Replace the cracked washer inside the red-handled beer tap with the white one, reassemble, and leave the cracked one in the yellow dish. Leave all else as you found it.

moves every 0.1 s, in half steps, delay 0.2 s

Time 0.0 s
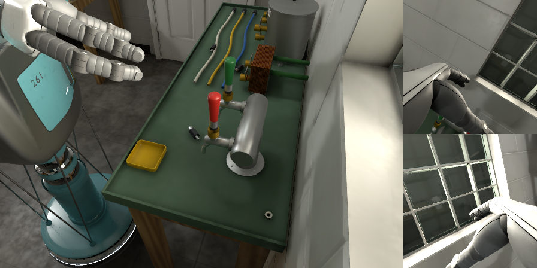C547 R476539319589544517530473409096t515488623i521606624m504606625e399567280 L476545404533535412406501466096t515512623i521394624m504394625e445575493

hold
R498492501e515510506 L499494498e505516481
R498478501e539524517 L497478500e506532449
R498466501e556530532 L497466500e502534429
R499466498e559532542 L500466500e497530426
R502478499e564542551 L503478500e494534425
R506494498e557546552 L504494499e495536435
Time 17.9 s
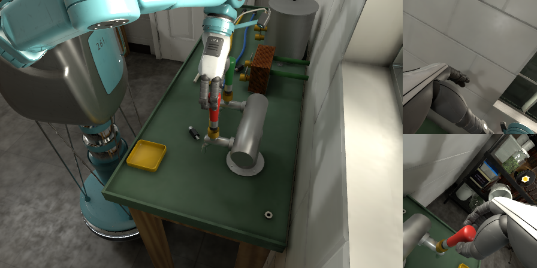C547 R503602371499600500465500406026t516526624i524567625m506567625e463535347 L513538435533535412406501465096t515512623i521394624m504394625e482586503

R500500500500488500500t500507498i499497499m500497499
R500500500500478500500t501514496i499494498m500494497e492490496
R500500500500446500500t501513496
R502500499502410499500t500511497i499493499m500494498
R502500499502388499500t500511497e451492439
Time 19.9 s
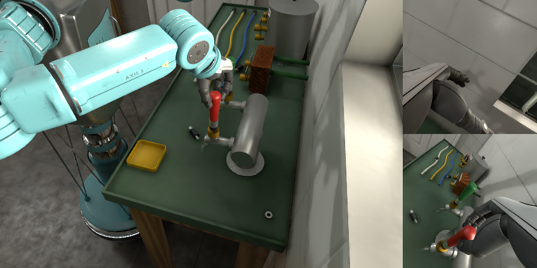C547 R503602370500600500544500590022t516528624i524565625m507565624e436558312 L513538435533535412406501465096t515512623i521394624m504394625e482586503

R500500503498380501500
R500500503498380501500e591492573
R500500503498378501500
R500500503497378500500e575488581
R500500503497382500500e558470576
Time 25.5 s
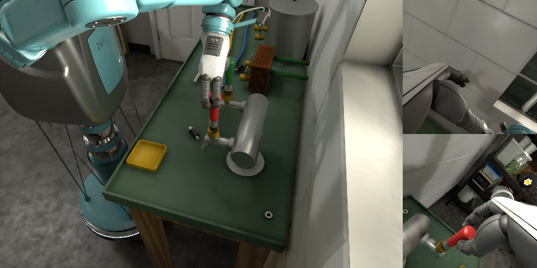C547 R503601370500600500474500404024t515526625i524565626m506566626e462533346 L513538435533535412406501465096t515512623i521394624m504394625e482586503

R500500500500386500500
R500500500500382500500m500493498e437504425
R500500500500382500500i499491498
R500500500501382502500
R500500500501384502500e421570410
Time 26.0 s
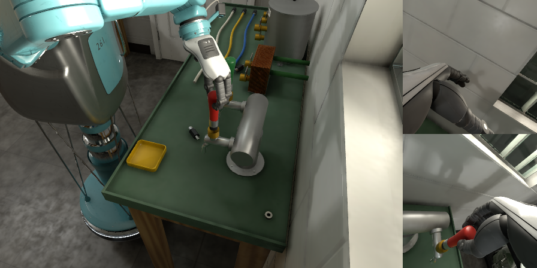C547 R503602371500600500563500422021t515528624i523564625m506565625e448534328 L513538435533535412406501466096t515512623i521394624m504394625e482586503

R500500500500386500500
R500500500500394500500
R500500500500404500500
R502500499502408499500
R502500499502410499500
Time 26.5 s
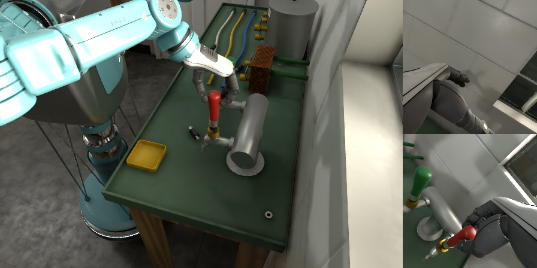C547 R503601371499600500599501514021t515528624i524564626m506565625e430550311 L513538435533535412406501466096t515512623i521394624m504394625e482586503

R502500499499412498500
R503500500497408500500e529528505
R503500500498400501500e550538511
R503500500500394500500
R501500502500388500500
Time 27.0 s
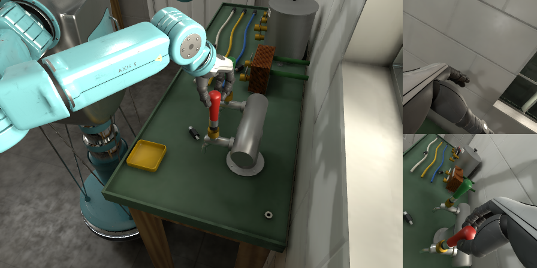C547 R503601370500600499556500583021t516528624i524564626m507565625e434558311 L513538435533535412406501465096t515512623i521394624m504394625e482586503

R501500502498382501500
R501500502498378501500
R501500502498378501500e588488576
R500500503498378501500
R500500503497380500500e567482577
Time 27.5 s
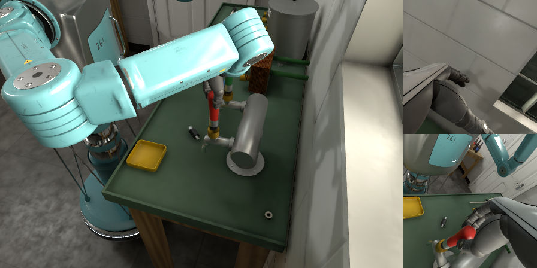C547 R503601370501600501445500584021t516528624i524564626m507565625e455559325 L513538435533535412406501465096t515512623i521394624m504394625e482586503

R501500504497382500500e553460576
R500500503496394501500e533436571 Le500498500
R500500503496422501500e520442553
R501498502496452501500
R500498500498476501500e504486515
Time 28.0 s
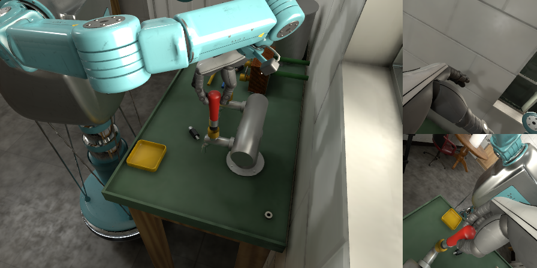C547 R503601370500600501400500504021t517528624i524564626m507565625e467548342 L513538435533535412406501465096t515512623i521394624m504394625e482586503

hold
Rt499517495
R500500503497500500500
hold
hold
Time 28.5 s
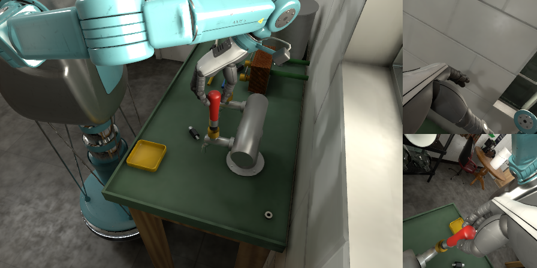C547 R503601370500600501400500494021t516528624i524564626m507565625e467547344 L513538435533535412406501465096t515512623i521394624m504394625e482586503

R500500503498502501500t499511497i499494498m500495498
R500500503500506500500t500503500i500499500m500499500
R500500503500514500500t500499500i500501500m500501500
R498500501500528500500t500499500i500501500m500501500
R500500500498564501500t500498500i500502500m500502500e486504476
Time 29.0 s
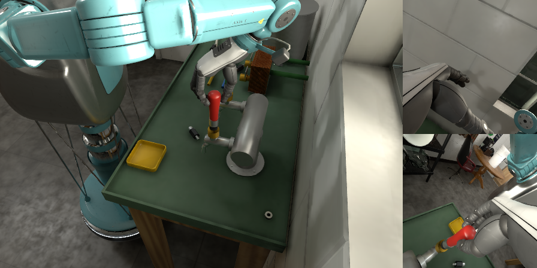C547 R503601371500600501400500502024t516527625i525566626m507566626e467547344 L513538435533535412406501465096t515512623i521394624m504394625e482586503

R500500500497600500500t500498500i500502500m500503500
R499500498500616500500t500496500i499506500m500504500e452496436
R499500498502618499500t499497500e439506423
R500498500500618500500i499502500
R500500500500618500500t499500500
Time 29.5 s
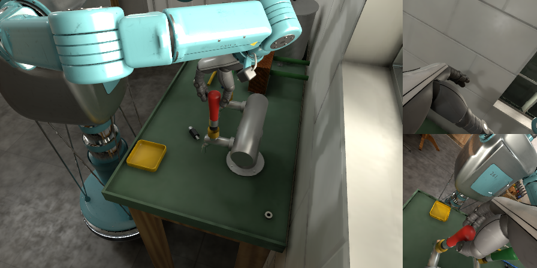C547 R504601371501600500434501575032t516523625i524571626m507570625e457548330 L513538435533535412406501466096t515512623i521394624m504394625e482586503

R499500498502618499500
R499500498502618499500
R499498498502610499500
R498498501502600499500
R500500503502592499500
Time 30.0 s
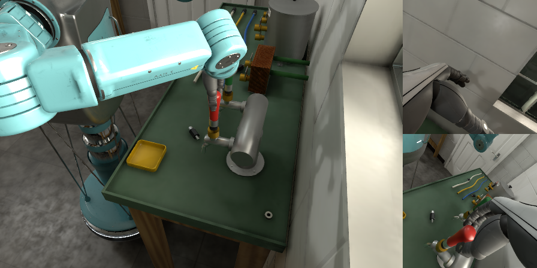C547 R504601370500600499535501594032t515523625i524571626m507571625e435550314 L513538435533535412406501466096t515512623i521394624m504394625e482586503

R500500503502586499500
R498500501501584502500e485502494
R500500500501584502500e503514498
R502500499500588500500e521516504
R502500499500594500500e540504514
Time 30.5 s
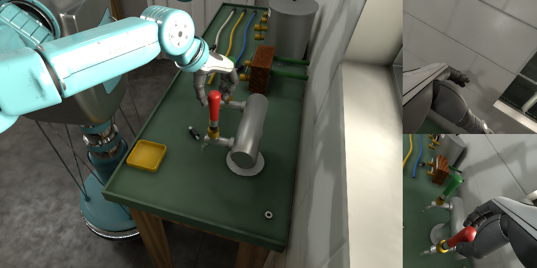C547 R503601371499600500592501539032t515523625i524571626m507571625e429551311 L513538435533535412406501465096t515512623i521394624m504394625e482586503

R503500500500604500500
R503498500499614498500
R501500502499620498500e589452570
R501500502500620500500e586450582
R500500500500620500500e577456587
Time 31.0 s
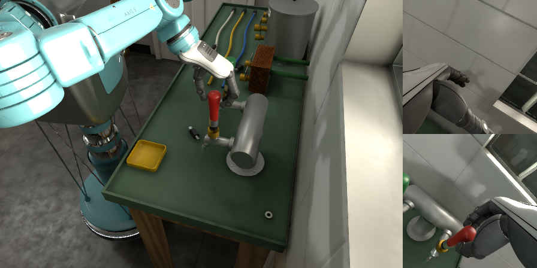C547 R503601371500600500584500445032t515523625i524571626m507571625e445545321 L513538435533535412406501465096t515512623i521394624m504394625e482586503

R500500500498620501500e564456590
R500500500498620501500e551458590
R500498500498614501500e539468579
R500498500500586500500e524478555
R500500500499552498500
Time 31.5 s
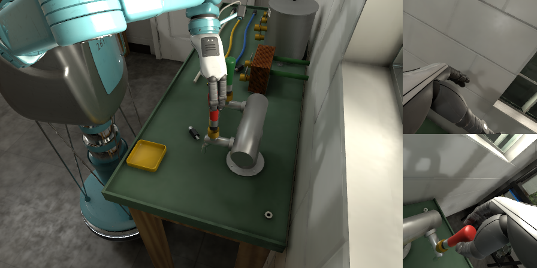C547 R503601371499600500489500401032t515523625i524571626m507571625e461534343 L513538435533535412406501465096t515512623i521394624m504394625e482586503

R500500500499524498500
hold
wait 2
Rt500507500i500492500m500495500
R502500499501498502500
R502500499500496500500i500492499m500495500
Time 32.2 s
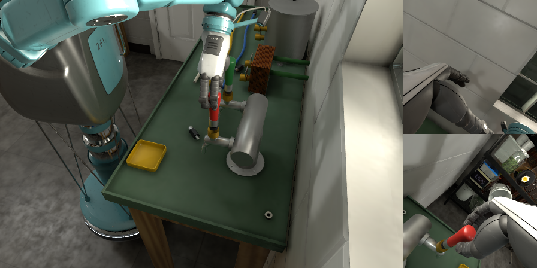C547 R503601371500600500465500406032t515523625i524571626m507571625e463534347 L513538435533535412406501465096t515512623i521394624m504394625e482586503

R500500500500494500500t500501500i500498499m500494500
R500500500500486500500t501507498i499494498m500497499
R500500500500470500500t501514496i499491498m499495498
R500500500500434500500t501517495i499490498m499495497e477488475
R500500500500402500500t501514496i499492498
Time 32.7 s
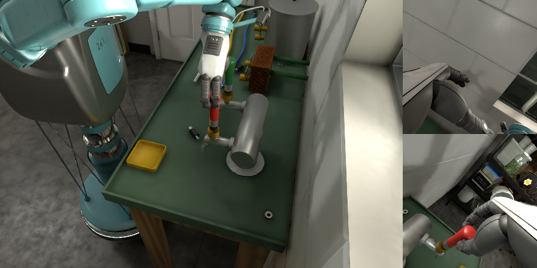C547 R503601370500600500478500403022t515528625i524565626m507566626e462533346 L513538435533535412406501466096t515512623i521394624m504394625e482586503

R500500500500386500500t501514496i498491498
R500500500500382500500t501516496i498491497m500494498e436504423
R500500500501382502500t502517495i498490497
R500500500501382502500t502518495m500493498
R500500500500384500500m500493497e421570410
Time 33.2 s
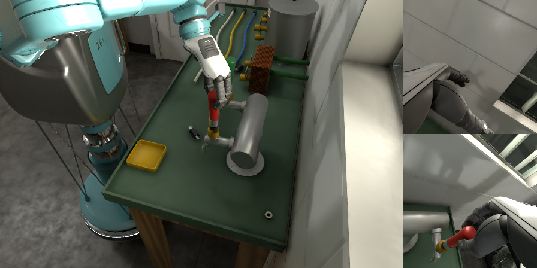C547 R503601371500600500571500430021t515528625i524564626m506565625e448534329 L513538435533535412406501466096t515512623i521394624m504394625e482586503

R500500500500386500500
R500500500500394500500
R500500500500404500500
R500500500500408500500
R502500499500410500500
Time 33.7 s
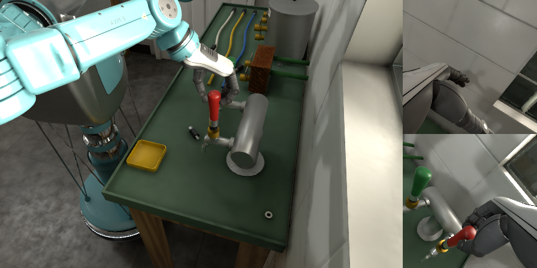C547 R503601371500600500599500514021t515528625i524564626m506565625e430550311 L513538435533535412406501466096t515512623i521394624m504394625e482586503

R503500500500412500500
R503500500499408498500e525528503
R503500500499400498500e547538511
R500500500500394500500
R501500502500388500500
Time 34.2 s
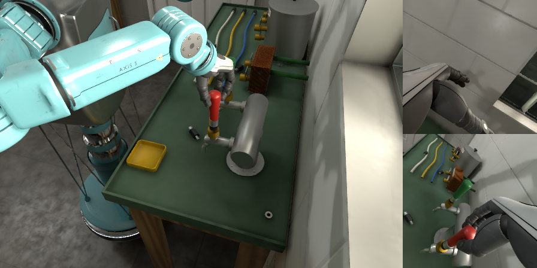C547 R503601370500600500556500583021t516528625i524564626m506565625e434558311 L513538435533535412406501465096t515512623i521394624m504394625e482586503

R501500502498382501500t500518494m500494498
R501500502498378501500
R501500502498378501500e588490576
R500498503497378500500
R498498501497380500500e568482579
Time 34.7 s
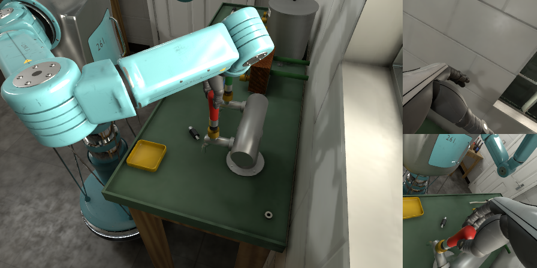C547 R504601370500600501455499589021t515529624i524564626m506565625e456559325 L513538435533535412406501465096t515512623i521394624m504394625e482586503

R498498501497382500500e551456574
R500496500496394501500e530430570
R499492498496422501500e518436555
R499492498497452500500e508460532
R499498498497478500500
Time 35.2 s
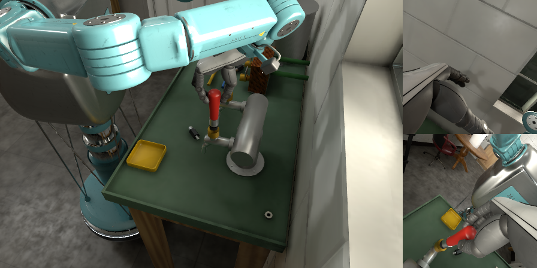C547 R504600371500600501400500503021t515529624i524564626m506566625e467547343 L513538435533535412406501465096t515512623i521394624m504394625e482586503

Rt501513496i499492497m500493497
Rt500511497i499495498
Rt500511497
Rt500512497m500492497
R500496500
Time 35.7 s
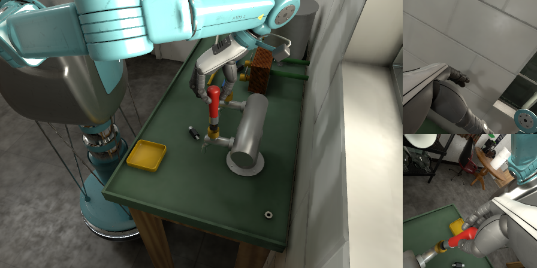C547 R503600371500600500400500493019t515530624i523561625m506567625e467545345 L513538435533535412406501465096t515512623i521394624m504394625e482586503

R500484500e498484507
R500470500500502500500e493470511
R495456504500510500500m500491497e489460512
R487450510500522500500t501513497e484458505
R476466521500538500500e478470489
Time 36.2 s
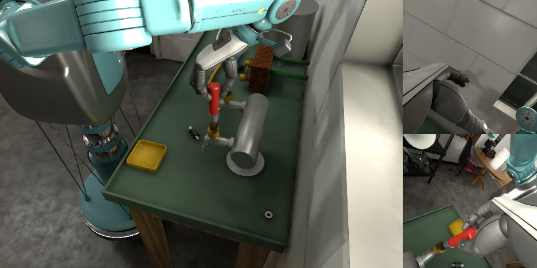C547 R503594371500600500400500496019t514530624i523561625m507567625e466540346 L513538435533535412406501465096t515512623i521394624m504394625e482586503

R466494532500554500500t501515496i500496499m499490496e476496463
R462530535500568500500t501516495i499495499m499489496e474528439
R461558534501580502500e469546425
R465572530503586500500e460562417
R471578525503586500500e453562422
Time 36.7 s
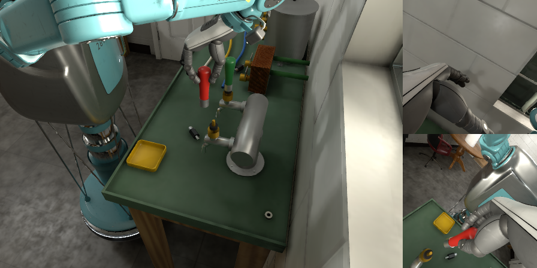C547 R494596379500600499412500548018t514530624i523560625m506567625e459541335 L513538435533535412406501466096t515512623i521394624m504394625e482586503

R476580521502586499500
R481582518500586500500
R483586514500586500500
R486588511502586499500
R489588509502586499500e450542460
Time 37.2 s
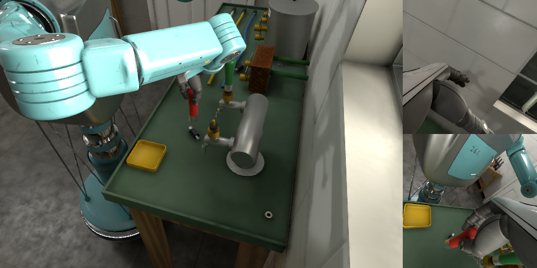C547 R488618384500600499473501596018t514530624i523560625m506567625e446553319 L513538435533535412406501466096t515512623i521394624m504394625e482586503

R491584507502584499500e457550468 Le500500500
R494574505502574499500e467542478
R494564505500564497500e480530488
R495564504500560497500e491538495
R497566505502558499500e495552497
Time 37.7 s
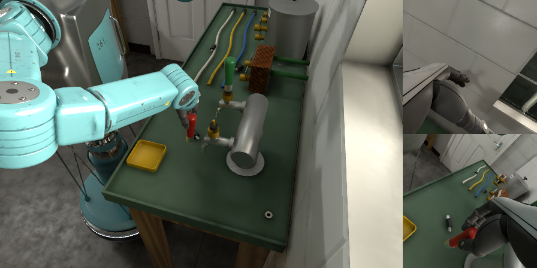C547 R486637386499600499538501593018t514530624i523560625m506567625e437564312 L513538435533535412406501466096t515512623i521394624m504394625e482586503

R500562503502550499500e497558500
R501550502502534499500e498546501
R500540500502518499500e504530505
R500532500e505516503
R500520500499502498500
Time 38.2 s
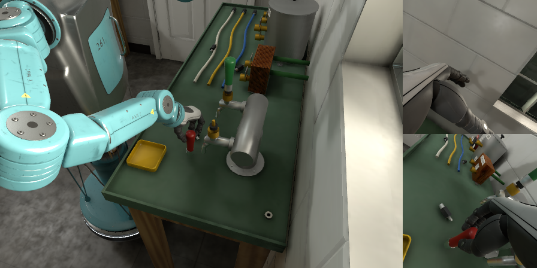C547 R486654387500600500573500569018t514530624i523560625m506567625e436575312 L513538435533535412406501465096t515512623i521394624m504394625e482586503

hold
R499506498
R500506497
hold
R500500500500500500500
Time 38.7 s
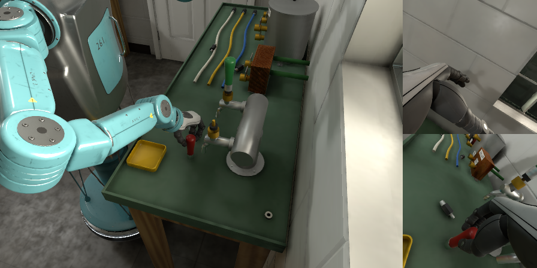C547 R486656387501600500573499568018t514530624i523560625m506567625e437576312 L513538435533535412406501465096t515512623i521394624m504394625e482586503

hold
Ri500496499m500488495
hold
R500500500
hold
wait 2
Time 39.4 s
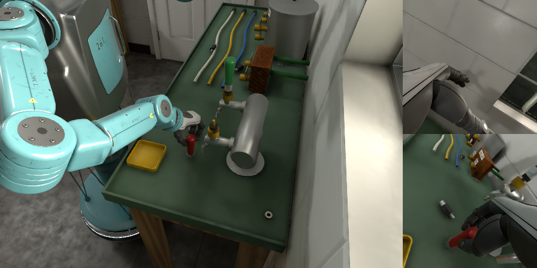C547 R486656387501600500573500568018t515530624i524560625m507567625e437576312 L513538435533535412406501465096t515512623i521394624m504394625e482586503

Rt501512497i499497499m500491496
R500504497t500504499i500499500m500497499
R500506497t500499500i500501500m500501500
Rt500499500i500502500m500501500
Rt500498500i500502500m500502500
Rt500498500i500503500m500502500
Rt500494500i500507500m500506500
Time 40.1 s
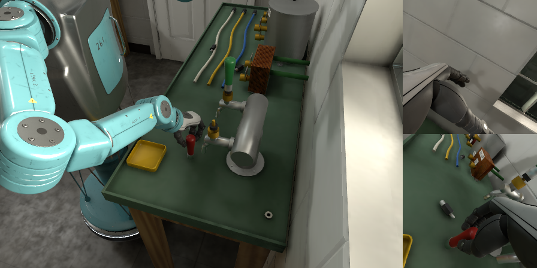C547 R486656387501600500573499568022t515528624i524562625m507569625e437577312 L513538435533535412406501465096t515512623i521394624m504394625e482586503

Rt500493500i500510500
Rm500503500
Rt501497500m500499500
hold
hold
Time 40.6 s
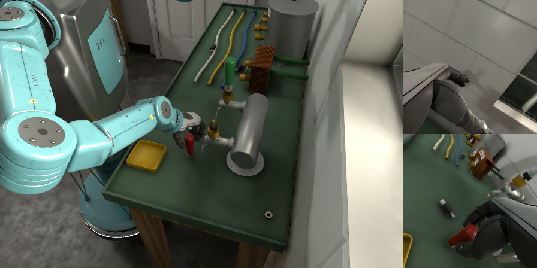C547 R486656387501600500573499568037t514521624i524572625m507574625e437577312 L513538435533535412406501465096t515512623i521394624m504394625e482586503

R500498500
R500488500
R499476498
R500458500
R500444500500504503500
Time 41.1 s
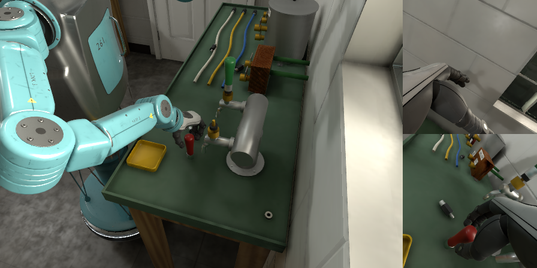C547 R486654387501600500573499568037t515521624i524573625m507573625e436576312 L513538435533535412406501465096t515512623i521394624m504394625e482586503

R502432499500528503500
R503426498500556500500
R506430495500578500500e517490509
R509436493500590500500e545484521
R514438492500594500500e567480536
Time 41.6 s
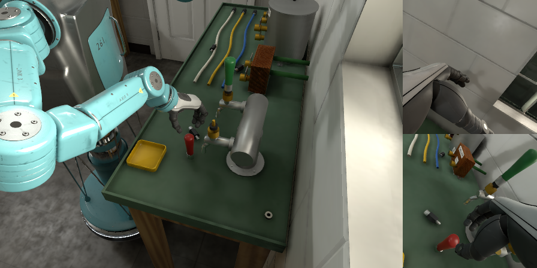C547 R486636386500600500593500537037t515521624i524573625m507573625e435571311 L513538435533535412406501466096t515512623i521394624m504394625e482586503

R514440489500596500500e577478546
R516440485498598501500e583474559
R518442483498598501500e578466563
R522444483498596501500e567442565
R525446480498596501500e552412566
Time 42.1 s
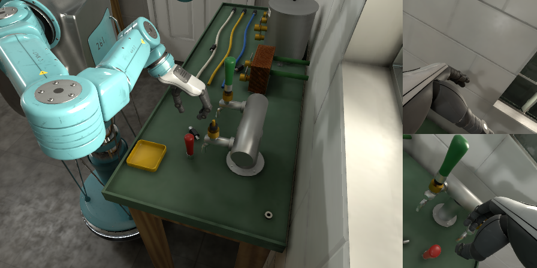C547 R490620382500600501587501451037t515521624i524573625m507573625e454564323 L513538435533535412406501465096t515512623i521394624m504394625e482586503

R529450475498596501500e532394566
R533454471498596501500e518396565
R537466466498596501500e511414563
R541482465499594498500e514446556
R533514471499584498500e524492543
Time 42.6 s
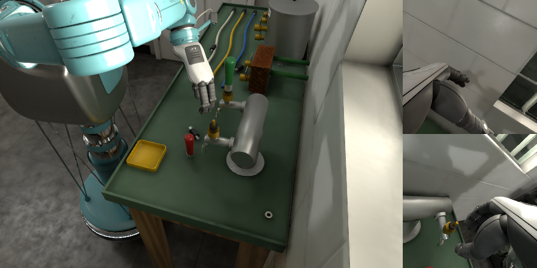C547 R499607374500600500507500400037t515521624i524573625m507573625e461540339 L513538435533535412406501465096t515512623i521394624m504394625e482586503

R522544480500570500500
R511560488500542500500
R505560496
R500548500
R497534500
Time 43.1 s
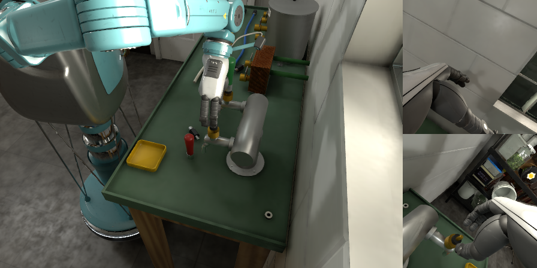C547 R504618370500600500465500406037t515521624i524573625m507573625e467545346 L513538435533535412406501465096t515512623i521394624m504394625e482586503

R498518501
R500506500500500500500
R500500500
hold
Rt500503500i500497500m500497500
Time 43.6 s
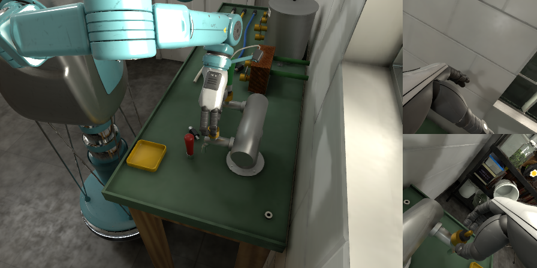C547 R503622370500600500465500406037t515521624i524573625m507573625e468547346 L513538435533535412406501465096t515512623i521394624m504394625e482586503

Rt500509500i500492500m500492500
R500500500500498500500t500512500i500488500m500488500
Rt500511500i500488500m500488500
R500500500500498500500t500501500i499499500m500499500
R500500500500496500500t500505498i499498499m499498498
Rt501512496i499496498m499496497
R500500500500496500500t501516495i499493498m499493497
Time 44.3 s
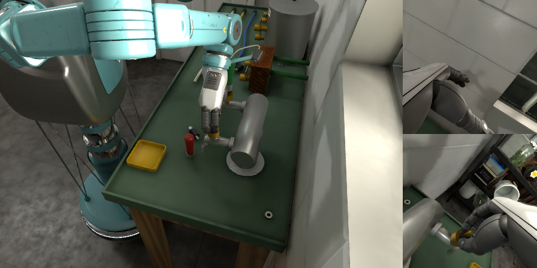C547 R503622370500600500467500406017t515530625i524562626m507562626e468547346 L513538435533535412406501465096t515512623i521394624m504394625e482586503

R500498500500496500500t501514496
R500498500500490500500t501514496i499493498m500493498
R499498498500482500500i499492498
R499498498500472500500t501514495
R502500499500462500500
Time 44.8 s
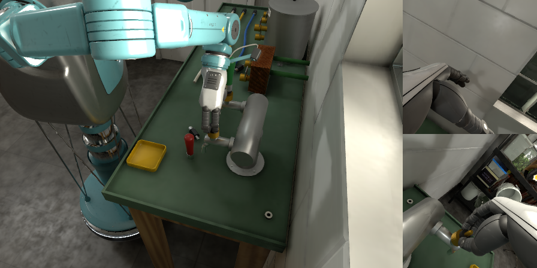C547 R503622371500600500474500404013t516533624i524561625m506561625e468547345 L513538435533535412406501465096t515512623i521394624m504394625e482586503

R502500499500452500500e485484484
R502500499500442500500t499510497i499494498m500497499
R502498499500430500500t498511497
R502498499500418500500t497513496i498493497m500497498
R503498500502402499500t496514495i498492497m500496498e450516430
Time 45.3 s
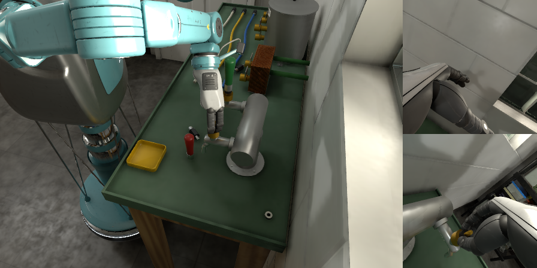C547 R503622371499600500517500401011t518533624i524561625m506559624e463544340 L513538435533535412406501466096t515512623i521394624m504394625e482586503

R503498500502388499500e431538410
R503498500502380499500e412554402
R502500499500380500500
R502498499500388500500
R502498499502396499500
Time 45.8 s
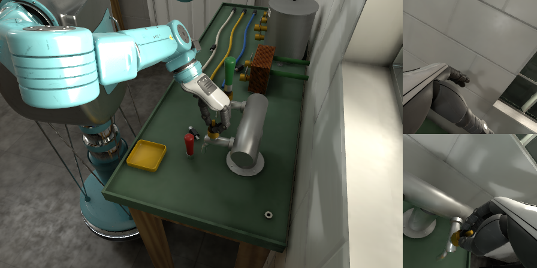C547 R503622371499600500591501459011t515533623i524560625m506559624e444553318 L513538435533535412406501466096t515512623i521394624m504394625e482586503

R500500500502406499500
R500500500502418499500
R503500500501426502500e485496494
R503498500500428500500
R503498500500428500500
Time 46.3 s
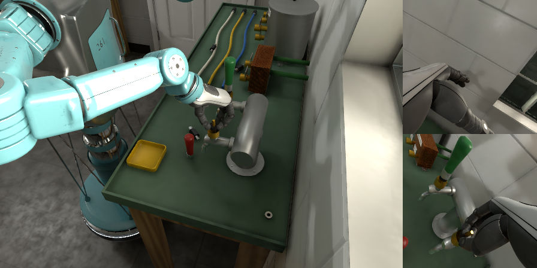C547 R503622370499600500587501549011t515533623i524560625m506560624e431557310 L513538435533535412406501466096t515512623i521394624m504394625e482586503

R503500500500428500500
R503500500502424499500
R501498502500414500500
R501498502500406500500
R501500502500396500500
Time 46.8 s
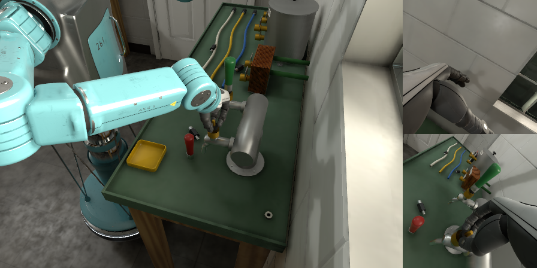C547 R503622370500600500542500591011t515533623i524560625m506559624e437560313 L513538435533535412406501465096t515512623i521394624m504394625e482586503

R501498502500386500500e586504557
R501498504498380501500
R501500504498378501500e589502580
R500500503498378501500
R500498503498378501500e565498579
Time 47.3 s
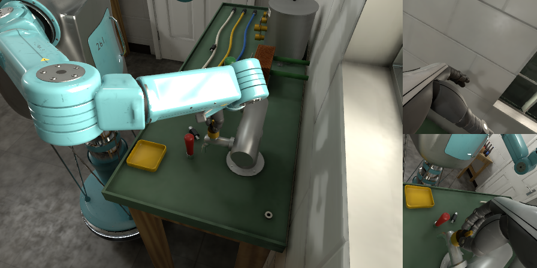C547 R503622370501600500446500584011t515533623i524560625m506559624e458561328 L513538435533535412406501465096t515512623i521394624m504394625e482586503

R500498503498388501500
R500498503497402500500
R497498502497432500500e519490531
R498498501496468501500
hold
